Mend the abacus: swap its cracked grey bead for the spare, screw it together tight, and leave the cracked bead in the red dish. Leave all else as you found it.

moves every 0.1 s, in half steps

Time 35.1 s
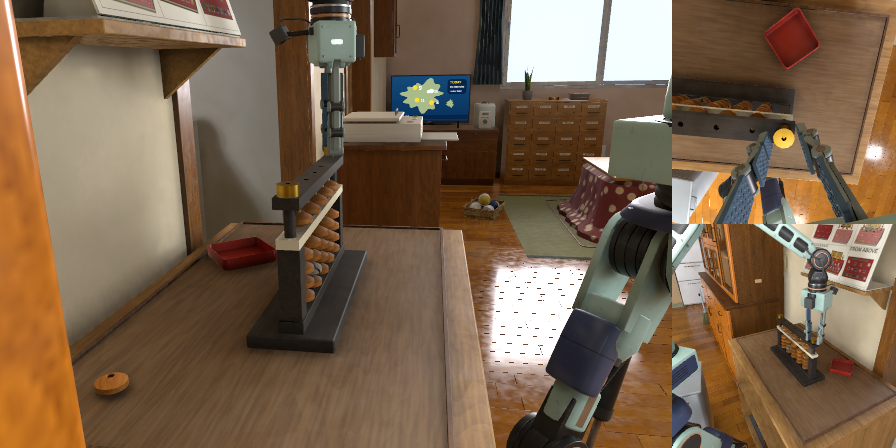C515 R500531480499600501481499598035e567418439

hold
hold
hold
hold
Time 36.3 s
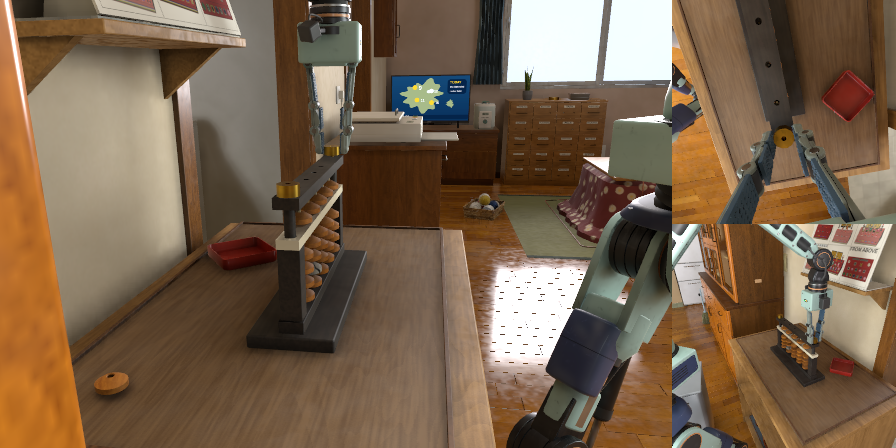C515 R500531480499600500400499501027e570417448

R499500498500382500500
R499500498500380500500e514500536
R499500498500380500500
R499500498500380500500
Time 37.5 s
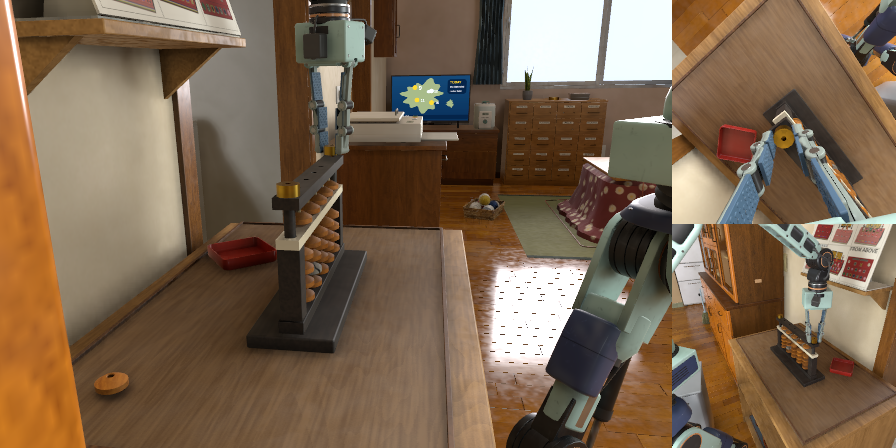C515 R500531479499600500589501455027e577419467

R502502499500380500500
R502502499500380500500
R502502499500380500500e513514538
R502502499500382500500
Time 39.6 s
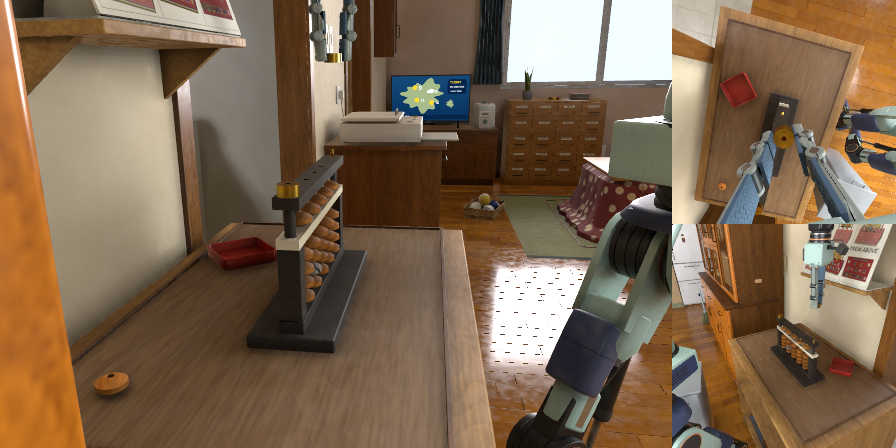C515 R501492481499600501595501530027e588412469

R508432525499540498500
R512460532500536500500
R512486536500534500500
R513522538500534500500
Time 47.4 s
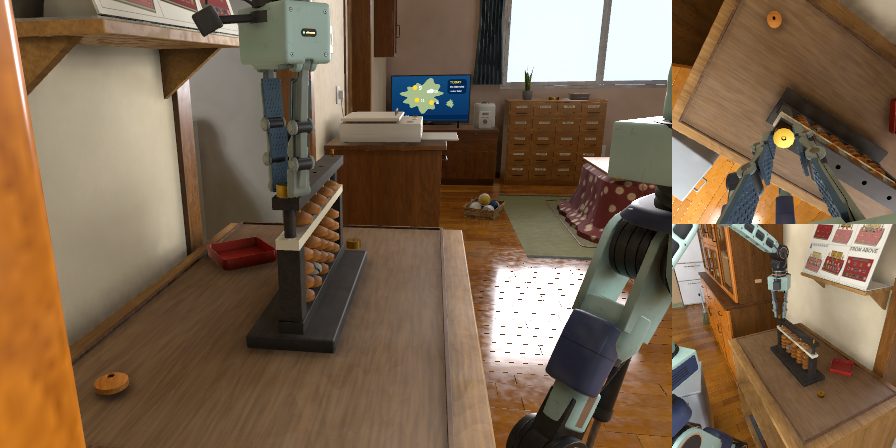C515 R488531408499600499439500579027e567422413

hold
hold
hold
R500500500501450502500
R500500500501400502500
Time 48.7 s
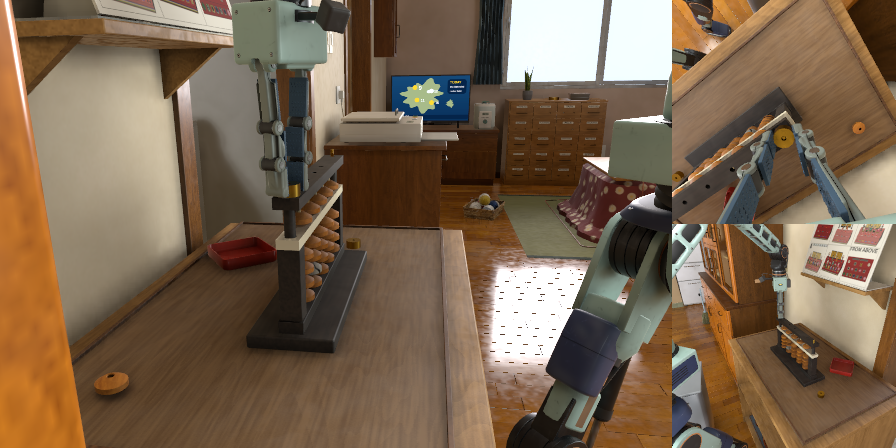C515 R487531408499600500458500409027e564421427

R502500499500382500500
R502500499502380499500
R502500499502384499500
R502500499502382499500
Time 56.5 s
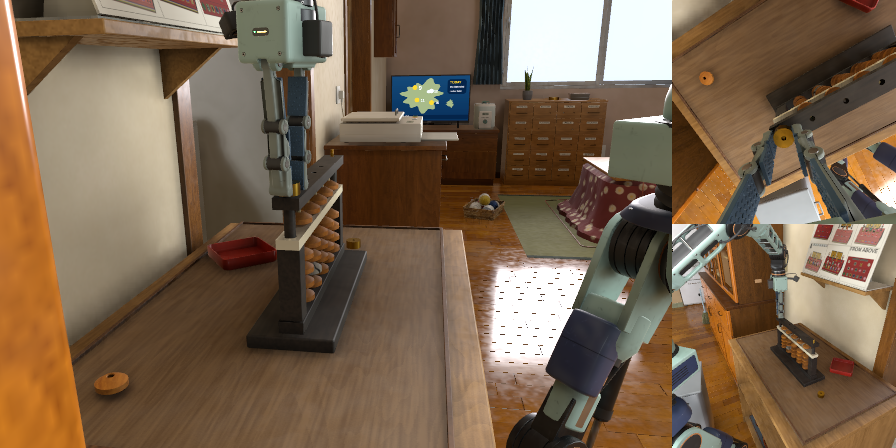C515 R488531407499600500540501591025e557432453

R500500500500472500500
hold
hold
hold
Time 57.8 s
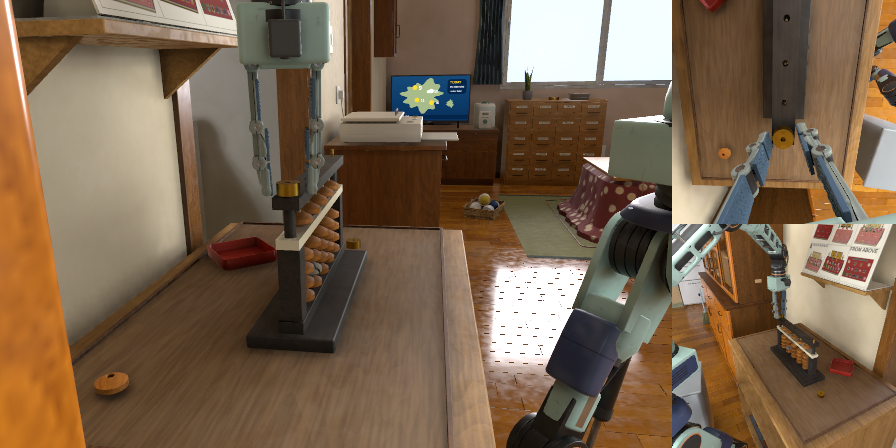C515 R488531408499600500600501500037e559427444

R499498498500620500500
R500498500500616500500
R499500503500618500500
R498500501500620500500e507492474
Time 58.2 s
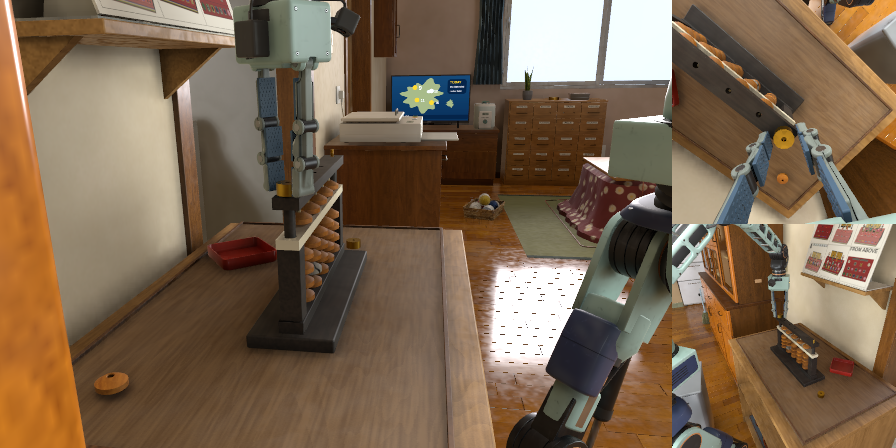C515 R487531408499600500563501422037e561424437

R499500498500618500500
R500500500500618500500
R500500500500618500500
R501500502500618500500
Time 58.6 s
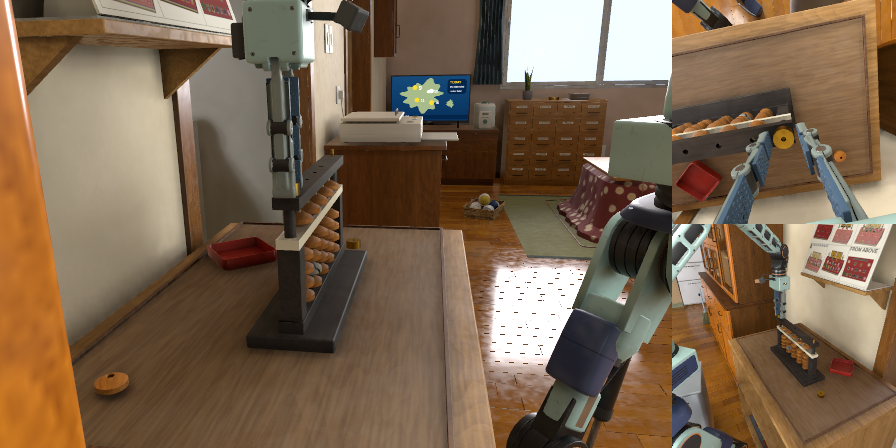C515 R487531408500600500480500402037e563422431

R499500503500620500500
R500500500500620500500
R500500500500620500500e508496476
R501500502500618500500
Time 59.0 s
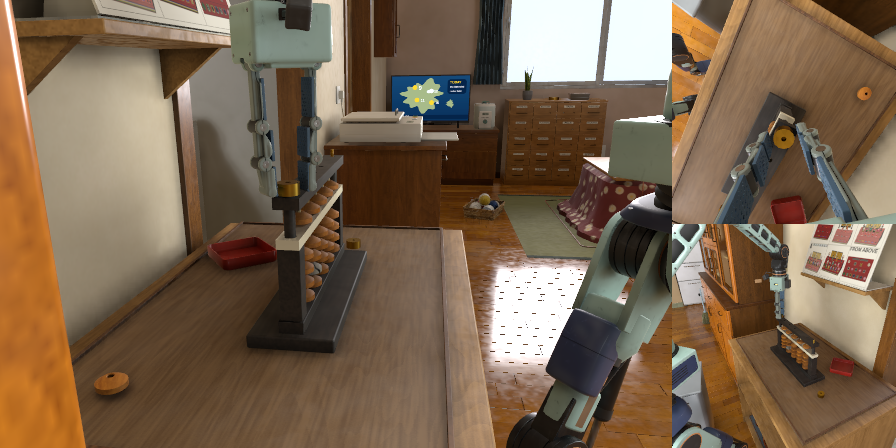C515 R487531408500600500411499455037e564421424

R501500502500618500500
R502500499500620500500
R502500499500620500500
R500500500500618500500
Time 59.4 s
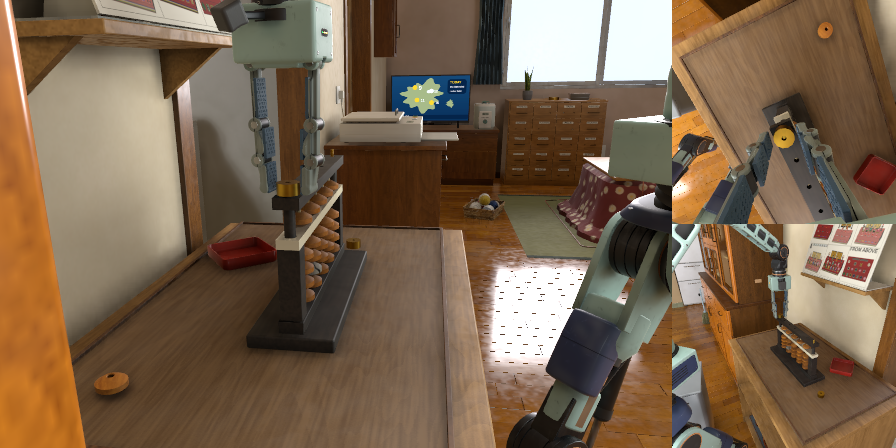C515 R488531408499600499410499543037e566421417

R500500500500608500500
R500500500500568500500
R500500500500526500480
R501500502
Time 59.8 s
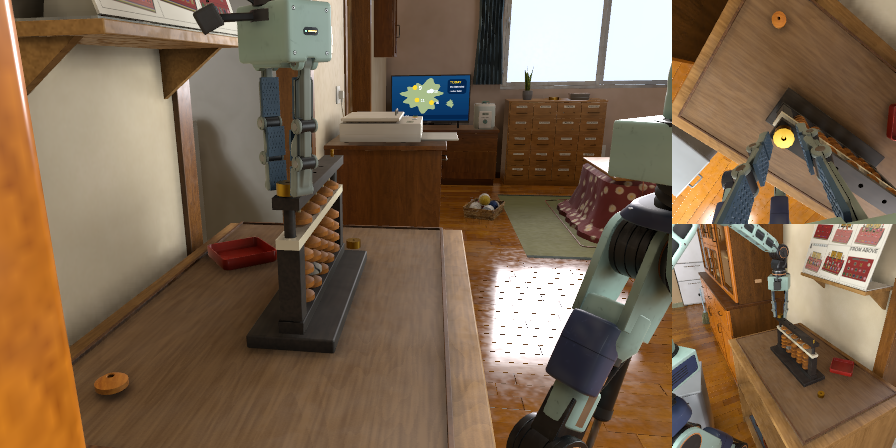C515 R487531408499600499435500576033e567421413

hold
hold
hold
hold
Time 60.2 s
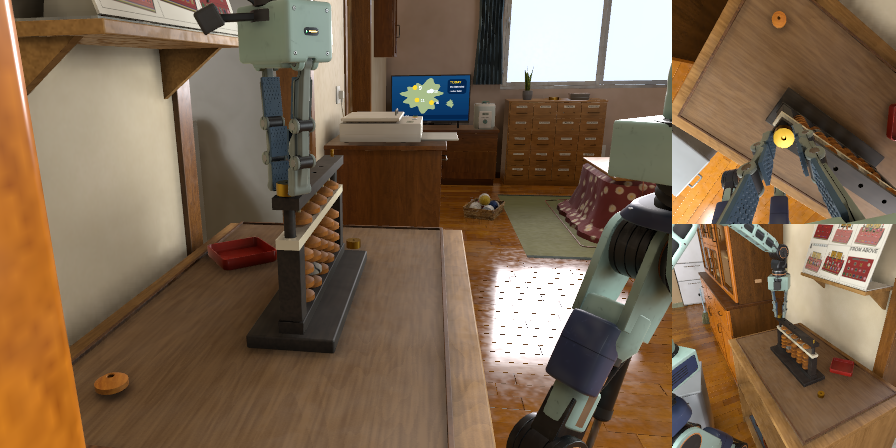C515 R488531408499600499435500576027e567421413

R500500500502492499500e499500507
R500500500502450499500
R500500500500404500500
R500500500500386500500
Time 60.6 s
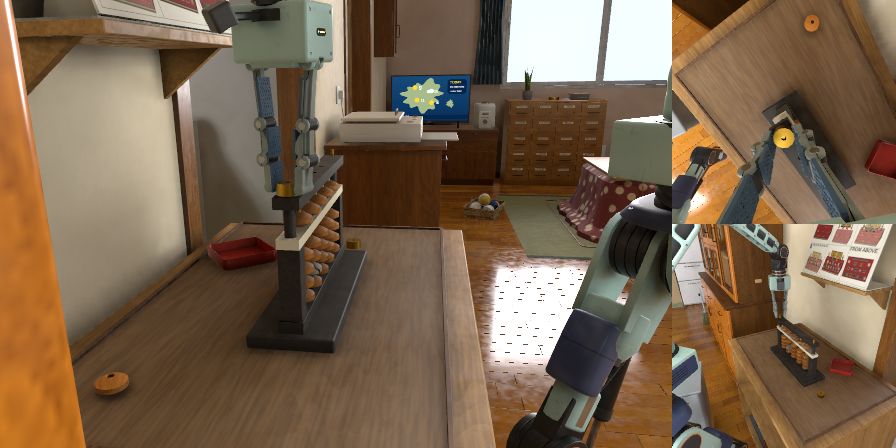C515 R487531408499600500407499536027e566421416

R500500500500382500500
R500500500500382500500
R500500500500380500500
R500500500500380500500e493502538
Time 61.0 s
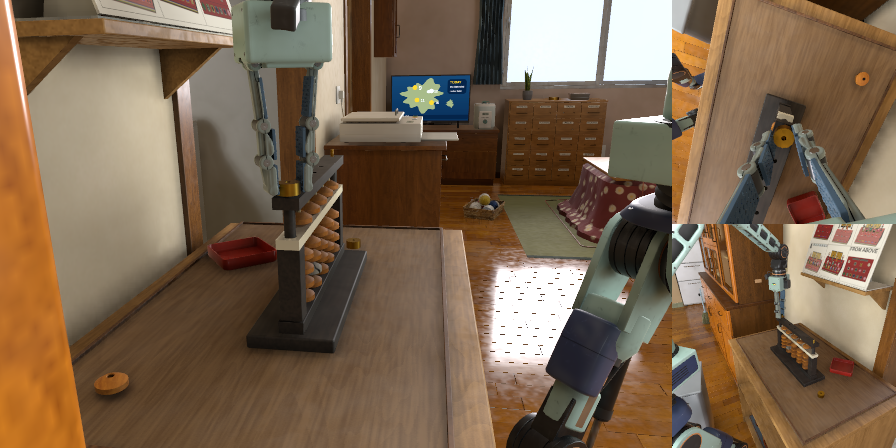C515 R487531408499600500413499450027e565421422

R500500500500382500500
R502500499499382498500
R502500499499384498500
R502500499499382498500
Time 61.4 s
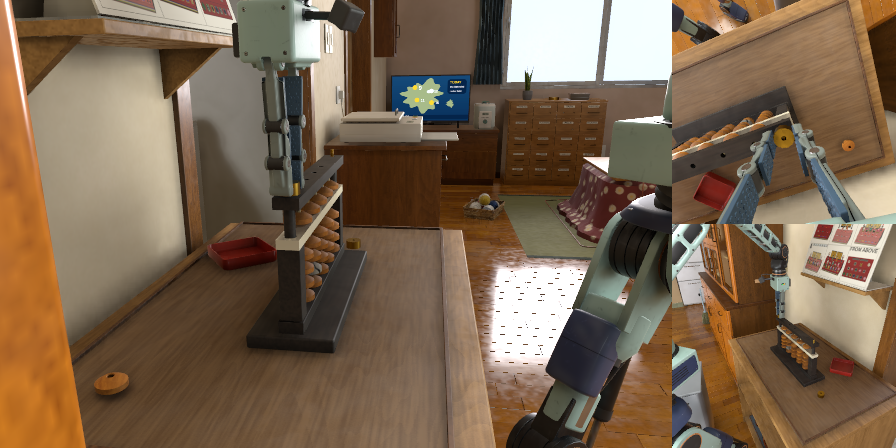C515 R487531408499600500473500404027e563422430

R502500499500382500500
R502500499502382499500
R502500499502380499500e489510535
R502500499502382499500
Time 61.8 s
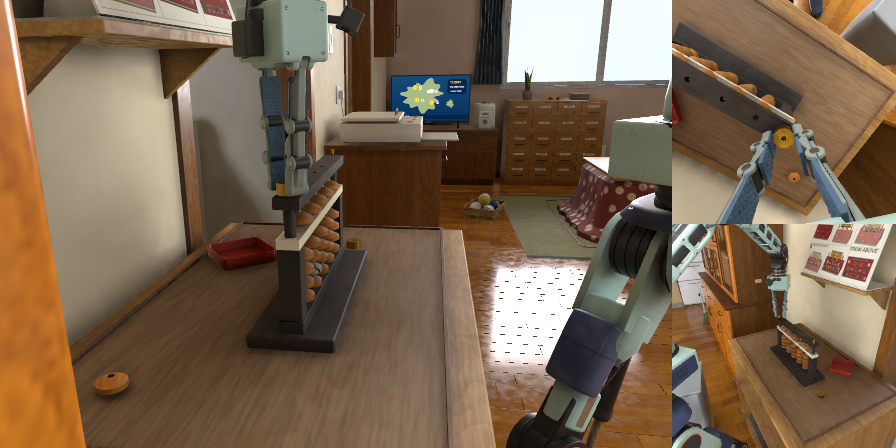C515 R487531408499600500567501426027e562423436

R502500499500382500500
R503500501500380500500
R503500501500382500500
R503500501500382500500
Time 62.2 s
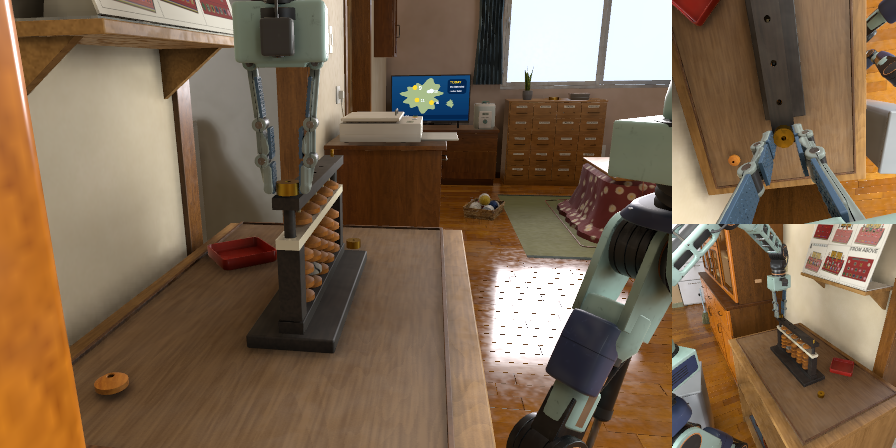C515 R488531407499600500600501508027e560426443

R503500501500384500500e491518534
R503502501502384499500
R501502502500382500500
R501502502500384500500
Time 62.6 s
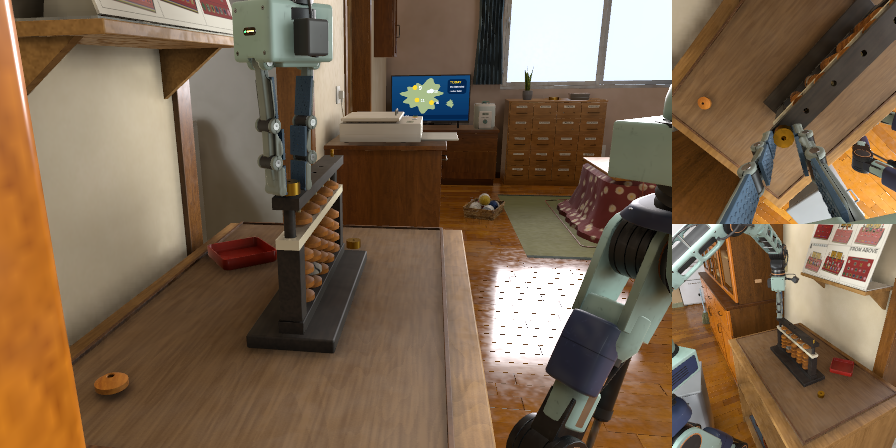C515 R488531407498600500557501582027e559429450

R501502502502388499510
R500502500500430500500e491518521
R500500500499470498500
hold
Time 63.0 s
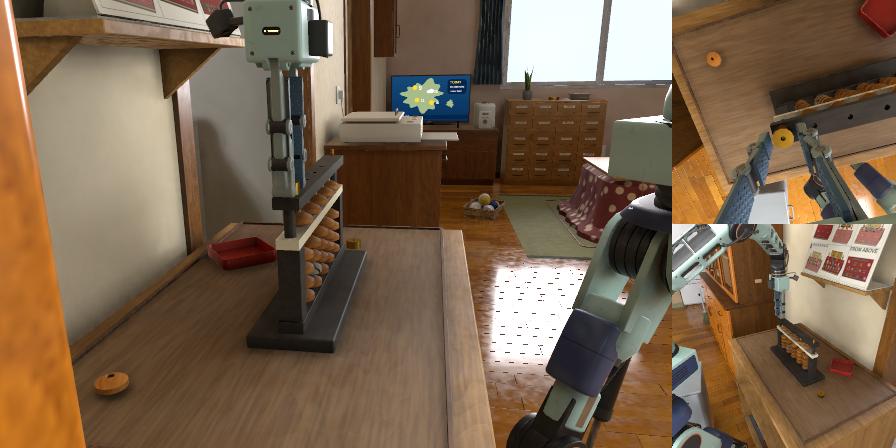C515 R488531408499600500516500599037e557433454

R501500497500500500500
hold
R500500500
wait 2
R500500500500550500500
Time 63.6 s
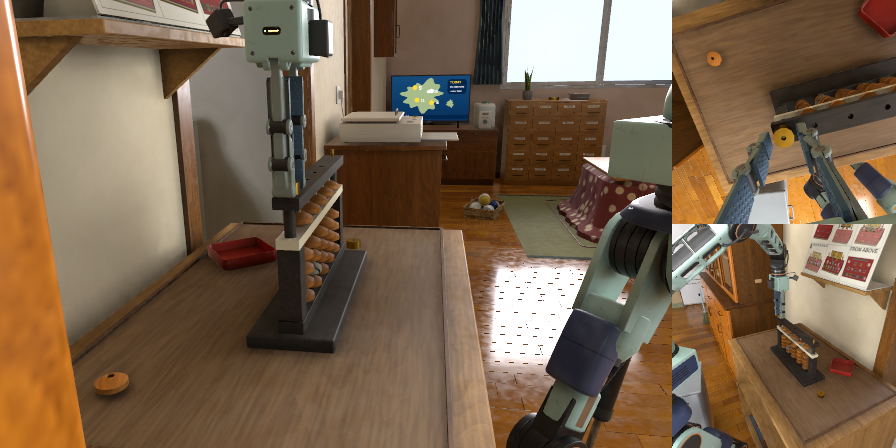C515 R488531408499600500517500599037e557433454

R500500500500598500500
R499500498500614500500
R499500498500620500500
R498498501500620500500e508484471
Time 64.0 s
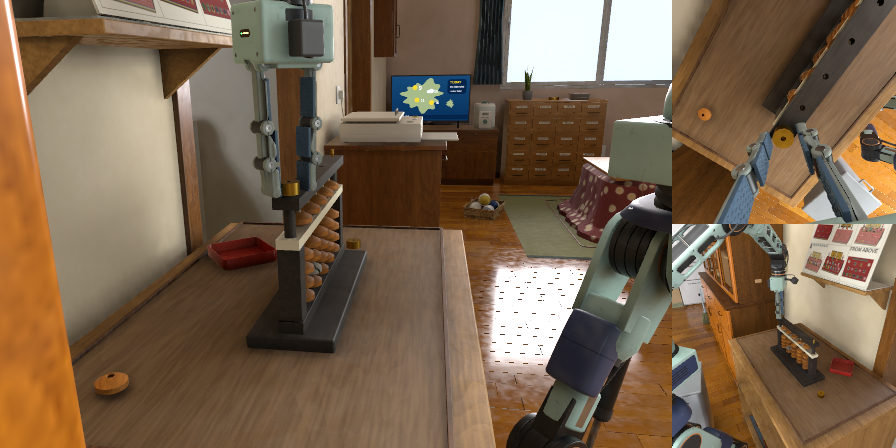C515 R488531407499600500583501555037e559428447

R500498500500616500500
R500500500500618500500
R499500498500616500500
R498500501500618500500
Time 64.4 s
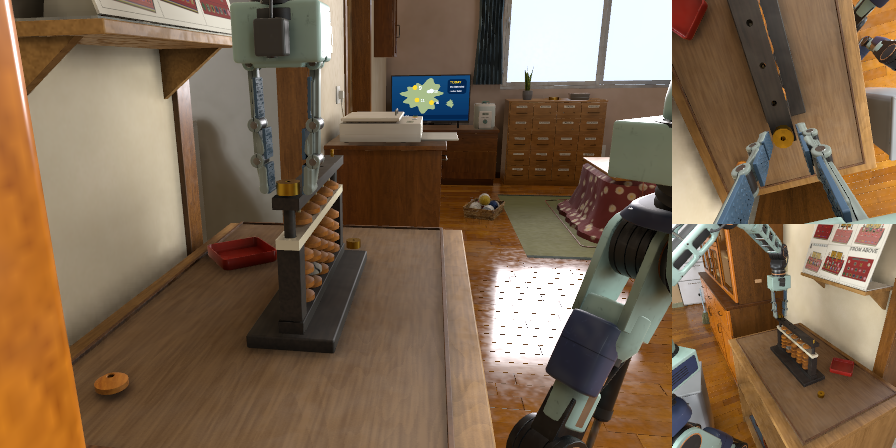C515 R488531407499600500596501471037e561425441

R499500503500620500500
R500500500500618500500e508492476
R499500498500618500500
R500500500500618500500
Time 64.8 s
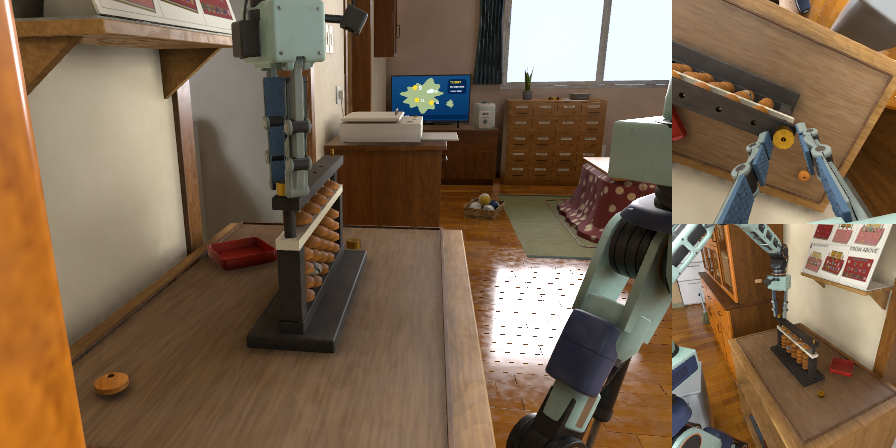C515 R487531408500600500546500411037e562423434

R500498500500618500500
R501498502500618500500
R499500503500620500500
R501502502500618500500
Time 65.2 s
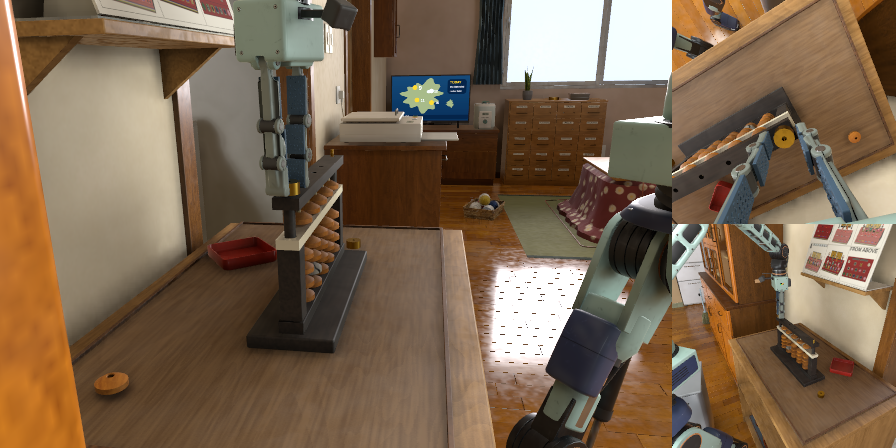C515 R487531408500600500460500408037e564422427

R500500500500618500500e508496476
R500500500500616500500
R500500500500616500500
R502500499500618500500
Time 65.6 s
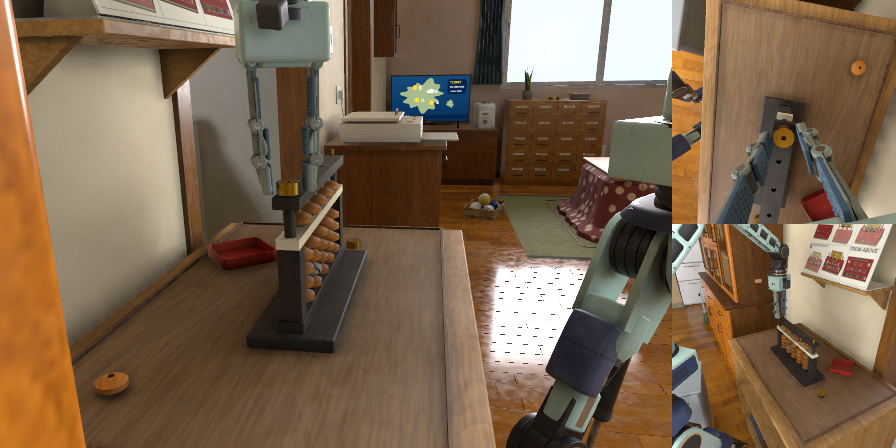C515 R487531408499600500403499474037e565421421

R502500499500618500500
R501500502500618500500
R500500500500610500500
R500500500500568500500
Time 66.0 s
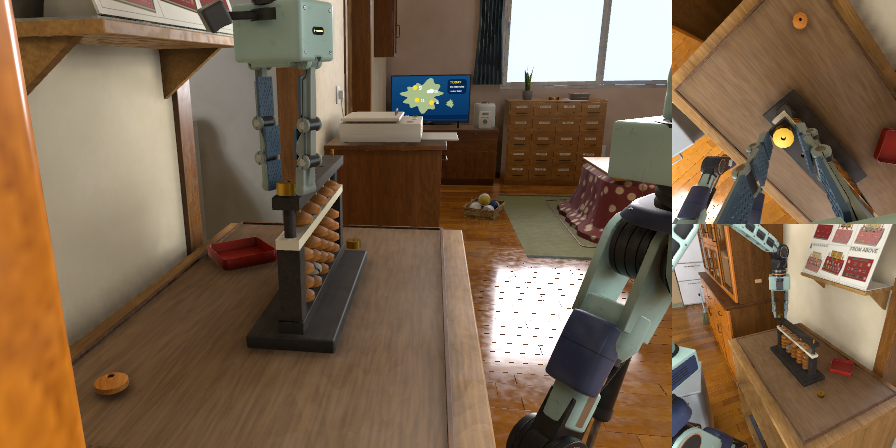C515 R487531408499600499425500566037e567421414

R500500500500526500480
hold
hold
hold
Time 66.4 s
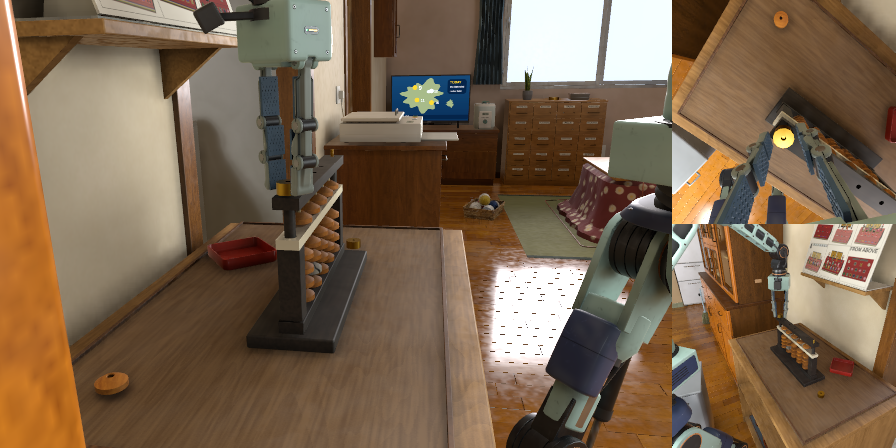C515 R487531408499600499433500574037e567422413

hold
hold
hold
hold
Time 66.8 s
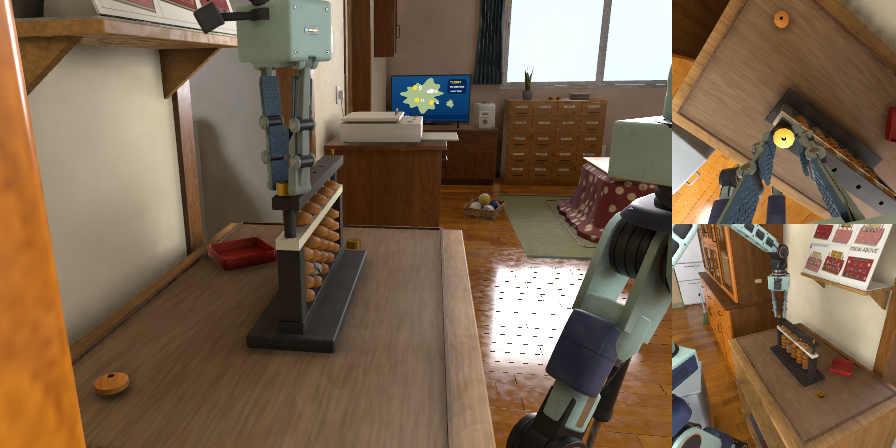C515 R488531408499600499433500574027e567422413

R500500500500492500500e500498509
R500500500500450500500e497496520
R500500500500406500500
R500500500500386500500
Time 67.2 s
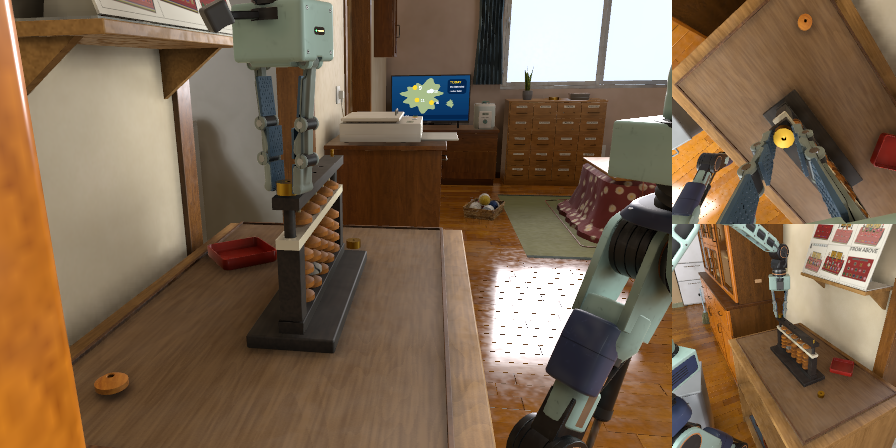C515 R487531408499600499410499544027e566421417

R500500500501382502500
R500500500501382502500
R500500500500382500500
R500500500500384500500e492504536
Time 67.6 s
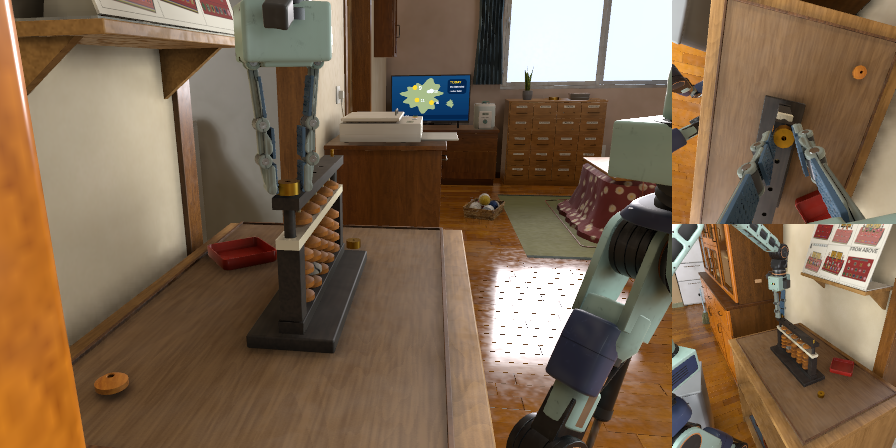C515 R487531408499600500409499459026e565421423

R500500500500380500500
R500500500500380500500
R502500499500380500500
R502500499500380500500
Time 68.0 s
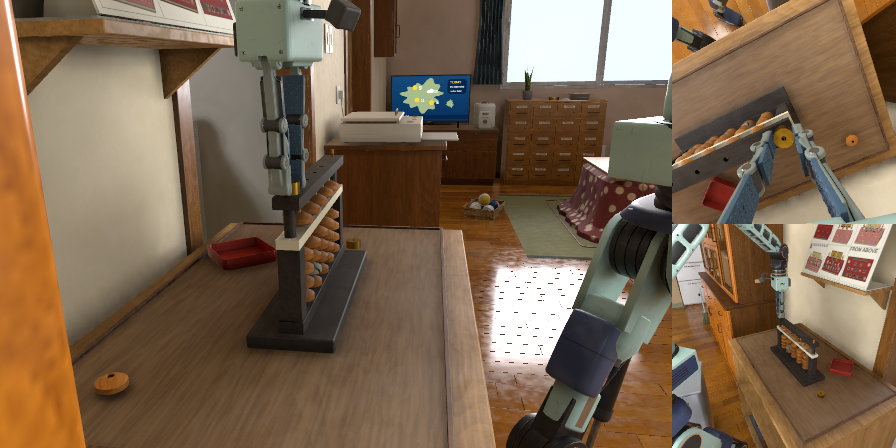C515 R487531408499600500476500403026e563422430

R502500499502382499500
R502500499502382499500e488510533
R502500499502384499500
R502500499500382500500
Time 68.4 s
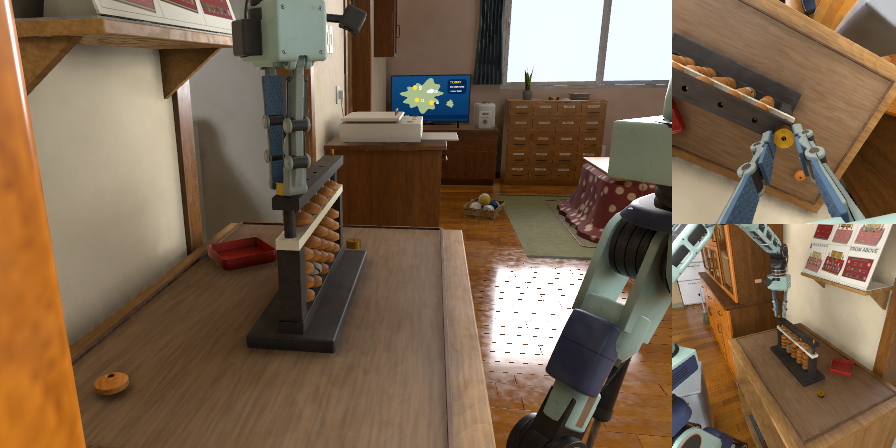C515 R487531408499600500561501421026e562423437

R502500499500382500500
R502500499502384499500
R502500499502382499500
R502500499500384500500e491516534
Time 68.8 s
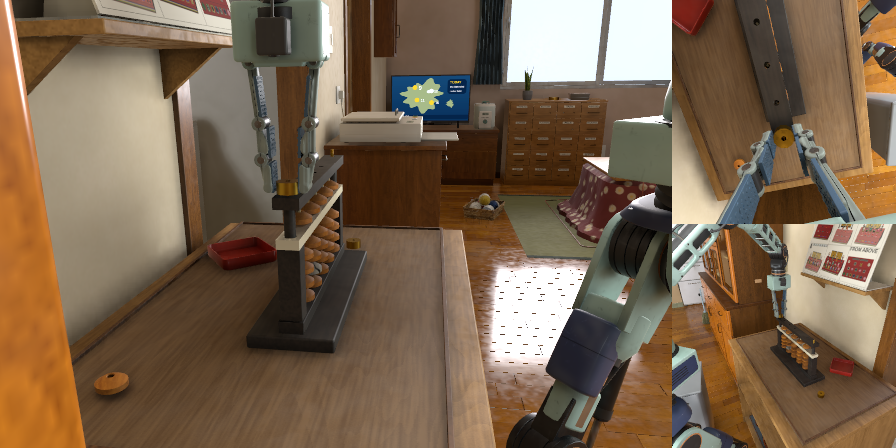C515 R487531407499600501600501498026e560426443

R503500501500382500500
R503500501499382498500
R503502501499382498500
R501502502500380500500
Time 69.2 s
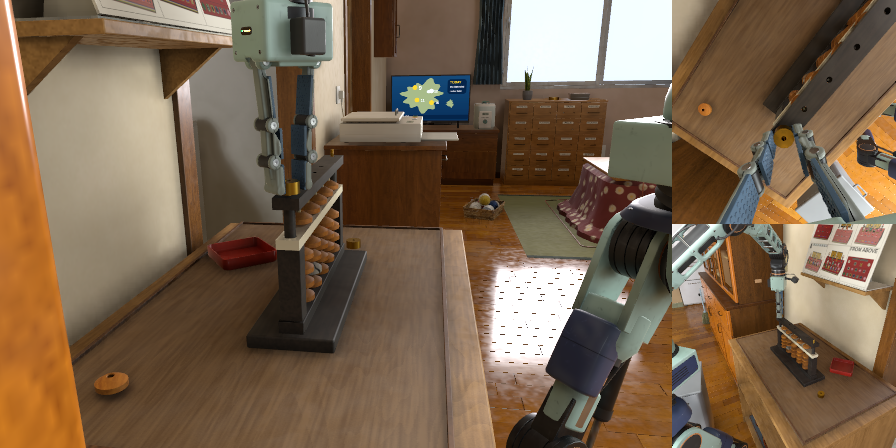C515 R488531408499600500564501577026e558429450

R500502500500390500510e489524531
R500502500500430500500
R500500500500472500500
hold
